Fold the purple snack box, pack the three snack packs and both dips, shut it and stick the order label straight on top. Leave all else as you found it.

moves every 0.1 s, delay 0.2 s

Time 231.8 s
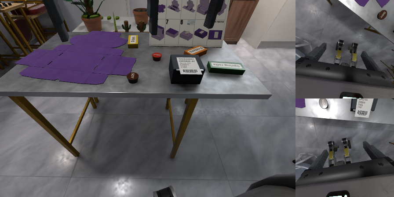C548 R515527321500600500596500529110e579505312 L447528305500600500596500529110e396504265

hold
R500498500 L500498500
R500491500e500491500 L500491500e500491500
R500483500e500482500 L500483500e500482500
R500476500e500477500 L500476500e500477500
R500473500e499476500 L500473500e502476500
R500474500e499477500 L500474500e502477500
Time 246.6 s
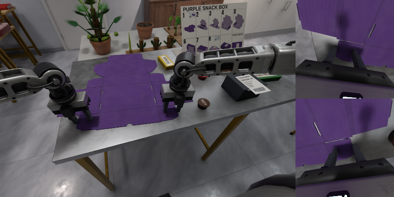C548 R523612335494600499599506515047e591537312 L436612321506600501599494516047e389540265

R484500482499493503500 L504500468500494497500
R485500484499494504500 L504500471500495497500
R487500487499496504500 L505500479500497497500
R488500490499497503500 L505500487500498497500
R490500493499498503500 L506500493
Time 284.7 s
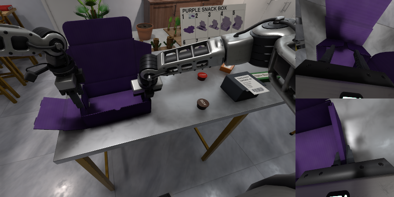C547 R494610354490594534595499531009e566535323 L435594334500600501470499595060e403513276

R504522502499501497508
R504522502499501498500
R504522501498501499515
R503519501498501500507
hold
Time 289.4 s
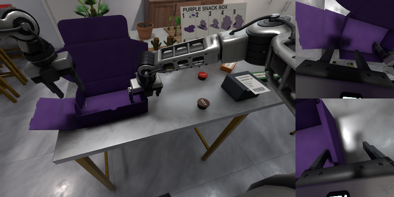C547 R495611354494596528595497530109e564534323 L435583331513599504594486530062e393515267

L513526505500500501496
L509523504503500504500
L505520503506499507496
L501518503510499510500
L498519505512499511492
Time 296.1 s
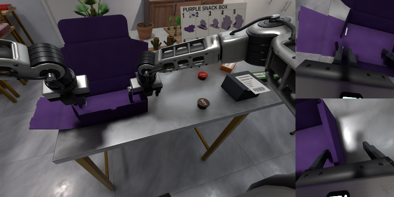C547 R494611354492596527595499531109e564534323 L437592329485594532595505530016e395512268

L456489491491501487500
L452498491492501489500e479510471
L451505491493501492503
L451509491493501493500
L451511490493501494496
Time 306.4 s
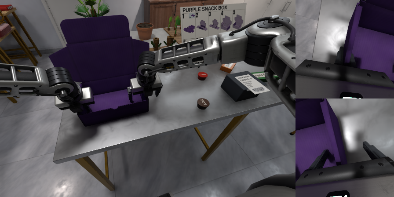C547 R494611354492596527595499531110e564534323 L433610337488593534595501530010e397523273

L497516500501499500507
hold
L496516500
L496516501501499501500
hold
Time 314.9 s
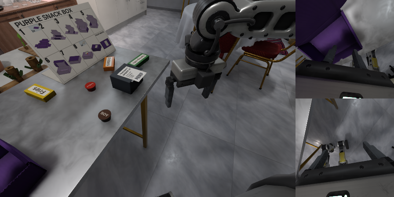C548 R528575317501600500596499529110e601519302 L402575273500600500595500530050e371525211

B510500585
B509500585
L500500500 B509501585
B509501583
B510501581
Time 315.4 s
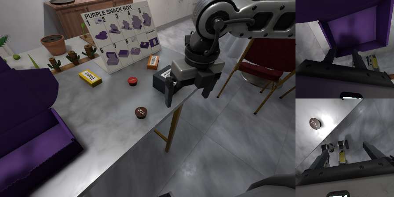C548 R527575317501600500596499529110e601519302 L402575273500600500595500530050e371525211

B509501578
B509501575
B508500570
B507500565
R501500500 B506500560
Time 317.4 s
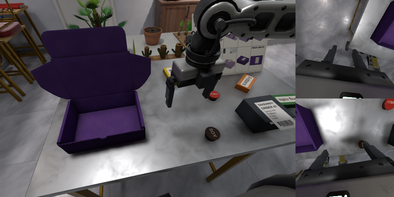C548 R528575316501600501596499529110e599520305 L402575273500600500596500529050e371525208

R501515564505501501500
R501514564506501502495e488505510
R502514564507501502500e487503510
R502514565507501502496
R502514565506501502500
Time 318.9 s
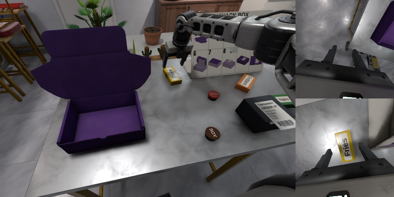C548 R530595394494597523597500525084e571533321 L402575273500600500596500529050e371525208

R502536496500499500500
R502539496
R500528499500500500497
R499515500
hold
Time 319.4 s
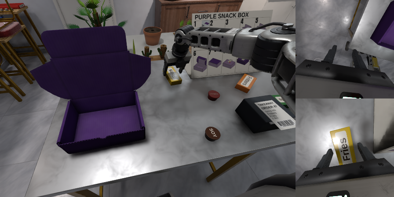C548 R530606393494597523597500526078e571538320 L402575273500600500596500529050e371525208

hold
R501500500500500500494
hold
R500500500500500500494
hold
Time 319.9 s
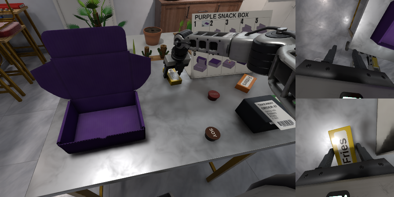C548 R530610393494597523597500526069e570540321 L402575273500600500596500529050e371525208

R500500500500500500494
hold
R500500500500500500494
hold
R500500500500500500494
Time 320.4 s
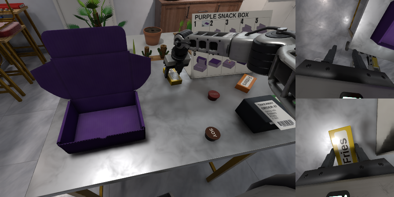C548 R530610393494597523597500526057e570540321 L402575273500600500596500529050e371525208

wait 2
R500479500
R500457500e507475500
R500445500
R499448498
R499452496
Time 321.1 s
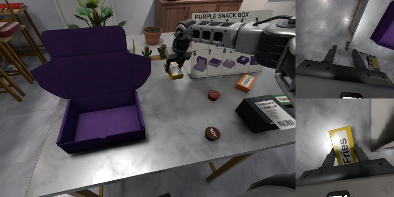C548 R530598393494597524597500526056e571534321 L402574273500600500596500529050e371525208

R498458489
R495471473
R491485457
R489495447
R488498442500501500500
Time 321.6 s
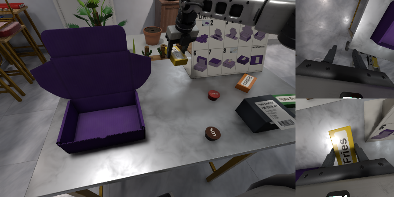C548 R529577385494597524597500526056e577523318 L402574273500600500596500529050e372525208

R488500440
R488501440
R485501442
R483500445499501500500e504494497
R476500451e492492504
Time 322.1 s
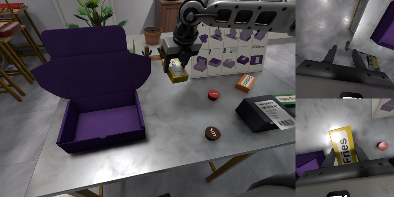C548 R522576355494597525597499525056e590521311 L402574273500600500596500529050e371525208

R470501457499501500500e481492510
R461502465499501500500e468492516
R454500472e459491518
R448500478
R444500483500501501500
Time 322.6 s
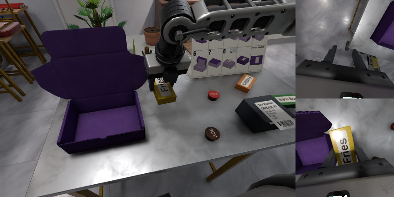C548 R507577332495597524597499523056e584518314 L402575273500600500596500529050e371525208

R441501486
R443503487500501501500
R456512490
R472521493
R487517497
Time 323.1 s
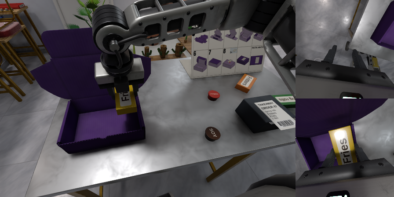C548 R478578323495597524598500521056e554516321 L402575273500600500596500529050e372525208

R496507499500500500500
hold
hold
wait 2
R501499501
hold
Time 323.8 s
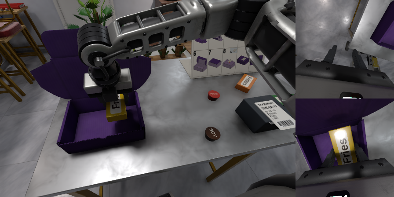C548 R473584322495597524598500521056e545519322 L402575273500600500596500529050e371525208

hold
hold
R500514500
R500528501
R500536501e495516502
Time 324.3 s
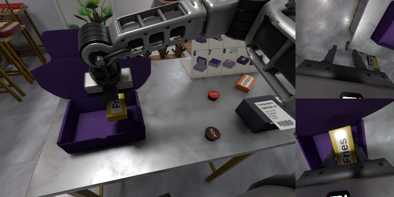C548 R473584322495597524598500521056e546519322 L402575273500600500596500529050e371525208

R499536500e496517502
R500537499e494517501
R500536499e497517501
R500526500
R500516500500500500514
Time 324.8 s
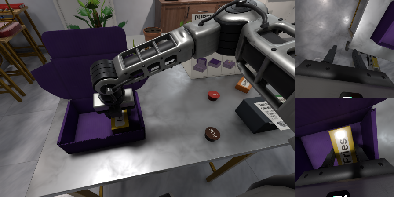C547 R473601322495597524598500521056e543527323 L402575273500600500596500529050e371525208

R500507500500500500510
hold
hold
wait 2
R500478500
R500457500
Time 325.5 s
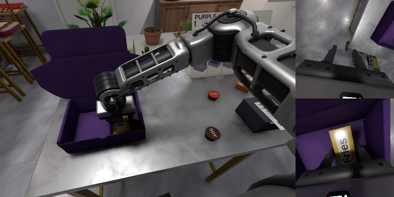C548 R473609322495597524598500521066e542531323 L402574273500600500596500529050e371525208

R500446500
R503449501500500500504
R512458504499501500500
R524470508498502500500
R540484514497503500500
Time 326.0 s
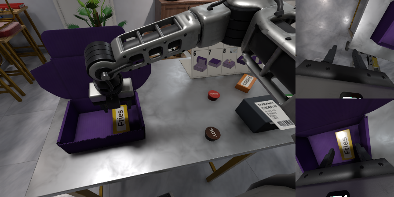C548 R473589322495597524598500521071e545521322 L402575273500600500596500529050e371525208

R552495518496503499500
R557500520496503499500
R558500520496504499504
R558500520496504499500e552504483
R558500520496504499500e550503479
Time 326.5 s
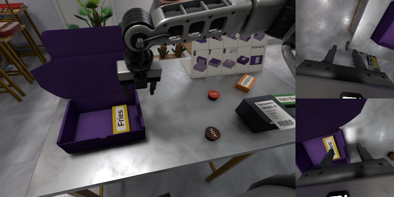C548 R495581330496598519599501517070e568518320 L402574273500600500596500529050e371525208

R558500520496504499500
R558501520495504499504
R558501520496504499500
R558500520496505499500
R558500520496505499500
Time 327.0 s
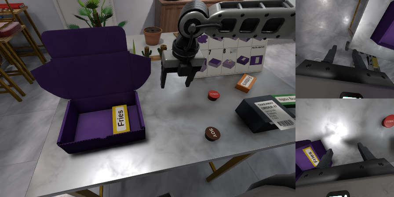C548 R526581341498599511600501510078e594522309 L402575273500600500596500529050e371525208

R558500520496504499504
R558500520496504499500e516502483
R556502519496504499500
R547509516497503499500
R535519512498502499500
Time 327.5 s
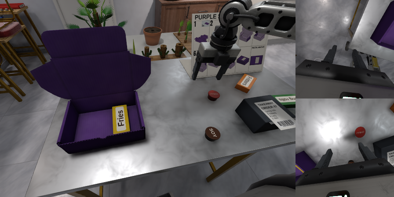C548 R557581351499600504600501502082e607526298 L402575273500600500596500529050e371525208

R520532507
R508539503500501500505
R501527500
R499509500500500500497
hold
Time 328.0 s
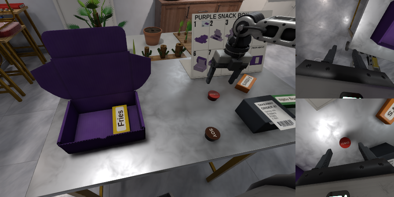C548 R572593357500600500600500498087e609529295 L402575273500600500596500529050e371525208

hold
R500500500
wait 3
R501518497500500500497
R502535494
R502538495500500500497
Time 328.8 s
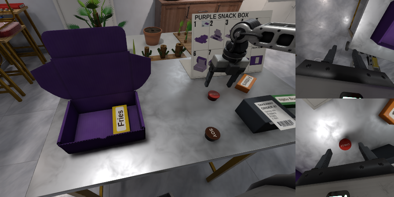C548 R572596357500600500600500498084e609530296 L402575273500600500596500529050e371525208

R500528499
R500516500500500500497
hold
R500500500500500500497
hold
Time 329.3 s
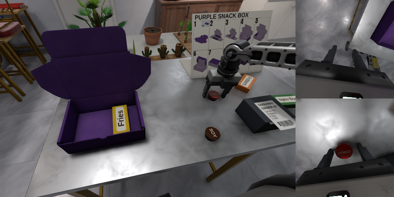C548 R573611355500600500600500498074e609534296 L402575273500600500596500529050e371525208

R500500500500500500497
R500500500
R500500500500500500497
hold
R500500500500500500497
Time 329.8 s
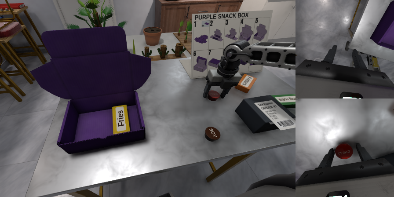C548 R573611355500600500600500498068e609534297 L402575273500600500596500529050e371525208

hold
R500500500500500500497
hold
R500500500500500500497
hold
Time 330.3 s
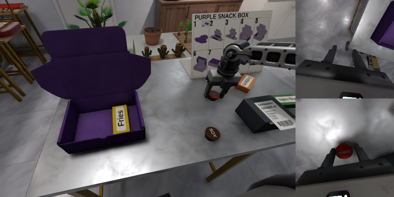C548 R573611355500600500600500498059e609534297 L402575273500600500596500529050e371525208

R500500500500500500497
hold
R500500500500500500497
hold
R500500500500500500497
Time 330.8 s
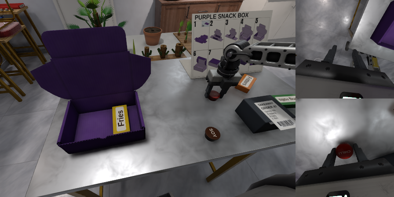C548 R573611355500600500600500498050e609534297 L402575273500600500596500529050e371525208

hold
R500500500500500500497
hold
R500500500500500500497
R500500500500500500497
R500500500500500500497
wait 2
R500478500e503491497 Le500501500
R500456500
R500445500
R498449499
R490456498
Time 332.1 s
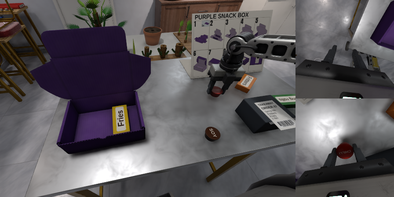C548 R573602355500600500600500498049e610531295 L402575273500600500596500529050e371525208

R480465495500499500500
R463480491500497500500
R450492487500496500500
R443499485500496499500e480491521
R441500484500496500500e476490523
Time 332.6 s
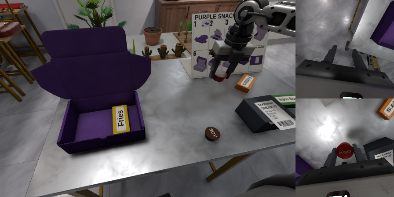C547 R564581353500600501600500500049e609527296 L402575273500600500596500529050e371525208

R440500484500496500500e471490525
R441500485499496500500
R441500485500496501500
R440500484500496501500
R440500484500496501500
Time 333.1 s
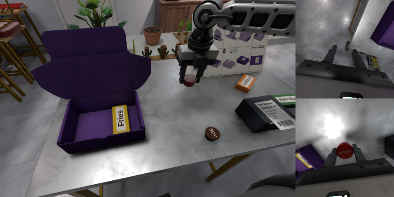C548 R533581345501600500600499507049e595522308 L402575273500600500596500529050e371525208

R441500485500496500500e453494520
R441500485500496500500e450495517
R441500484500496501500e449495513
R441500484500496501500
R442501485500496500500
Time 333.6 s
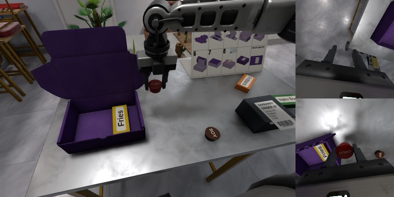C548 R505581337501600500599499514049e571520319 L402575273500600500596500529050e371525208

R448506486500497500500
R458510489500497501500
R477508494
R492503498
hold
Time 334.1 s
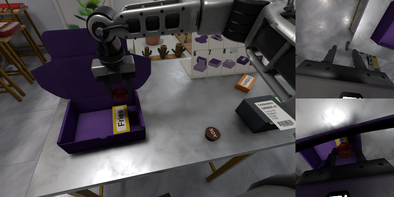C548 R474583328501600500598499521049e545521322 L402575273500600500596500529050e372525208

hold
R501515501
R501530501
R501539500
R500537500
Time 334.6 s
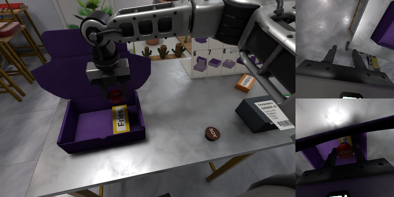C547 R471586328500600500598500521049e543522322 L402575273500600500596500529050e371525208

R500528500
R500518500500500500510
R500508500
hold
hold
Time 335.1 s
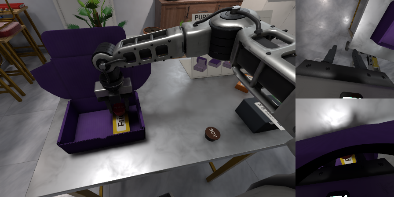C548 R472603328500600500598500521057e541531323 L402575273500600500596500529050e371525208

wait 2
R500477500
R500455500
R504447500e508469498
R511455502501502500500
R528469506502506499500
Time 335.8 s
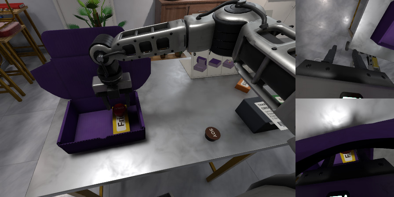C548 R472594328500600500598500521059e542526322 L402575273500600500596500529050e371525208

R545484509502509499500
R556494511502511499500
R561499512503512499500
R563500512503513499500
R564500512503513499500e554501483
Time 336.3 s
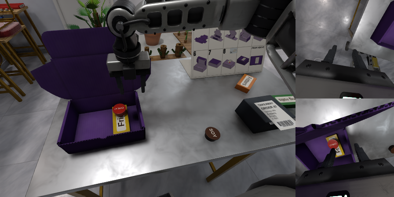C548 R489580331501600504600499510059e560518321 L402575273500600500596500529050e371525208

R564500512503513498500e551501479
R563500513503513498504e548504476
R562500514503512499500e545506473
R562500516503512499500
R561500519503512499500
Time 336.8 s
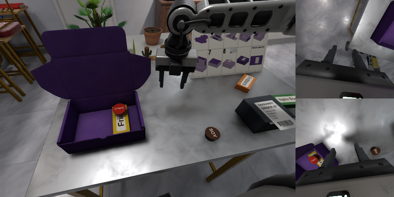C548 R523579338504600509599497486062e589519312 L402575273500600500596500529050e371525208

R560500522502511498504
R560500524502510498500
R559500526503510499504
R559500527503511499500
R558500527503510499503e510502487
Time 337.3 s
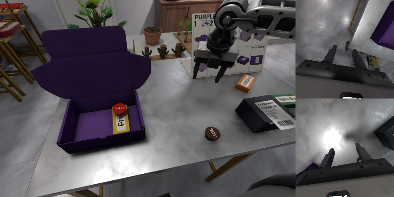C548 R555579349508599512594497466067e607524297 L402574273500600500596500529050e371525208

R558500527503510499500
R558500528503510499504
R559501528503510498500
R558500528503510498504
R557499528503510499500
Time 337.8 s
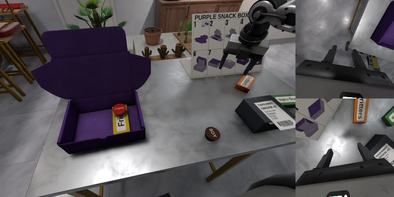C547 R586580363511598515586498448078e613527291 L402575273500600500596500529050e371525208

R555501527503509499500
R546510523503508499500
R534520517502506499500
R519533510501503499500
R506540505501501499505
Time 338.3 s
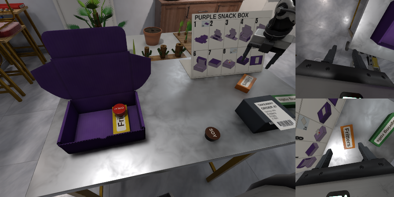C548 R613580376515597517576500435082e609527295 L402575273500600500596500529050e371525208

R500529502e497505503
hold
R499500501501500500497
hold
hold
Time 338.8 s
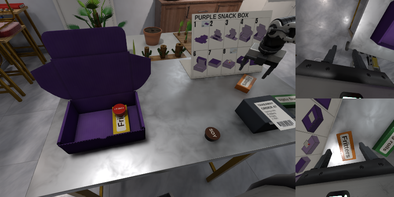C548 R621595380517597518573500432087e607531299 L402575273500600500596500529050e371525208

hold
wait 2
R501518497499501500494
R502535495499502500500
R502538496500502500496
R500528498
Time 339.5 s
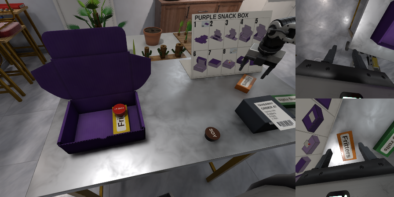C547 R621598379517597518573500432078e607531299 L402575273500600500596500529050e371525208

R499515499
R500505500
hold
R500500500500500500494
hold
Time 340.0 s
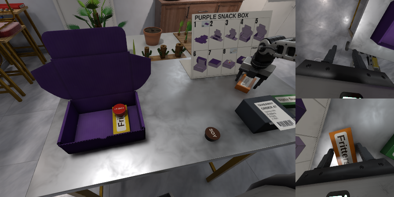C548 R621610378517597517572500430074e606536300 L402575273500600500596500529050e371525208

R500500500500500500494
hold
R500500500500500500494
hold
R500500500500500500494
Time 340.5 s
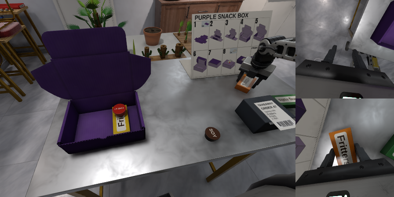C548 R621610378517597517572500430062e606536300 L402575273500600500596500529050e371525208

hold
R500500500500500500494
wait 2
R500477500
R500453500
R500442500
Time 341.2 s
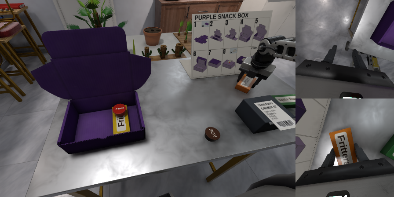C548 R621610378517597517572499430057e606536300 L402575273500600500596500529050e371525208

R498445499
R489455495500498500500
R476466490500496500500
R461481482500494500500
R448493477499492500500
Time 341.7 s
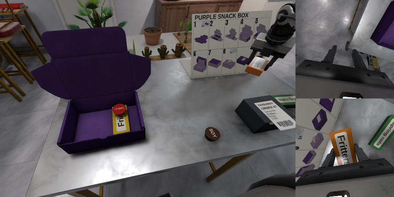C548 R618583376517597518573500432057e610528295 L402575273500600500596500529050e371525208

R441499474499490500500
R439500473500490501500e505499491
R439501472500490501500e502496496
R440501473499490501500
R439501473499490500500
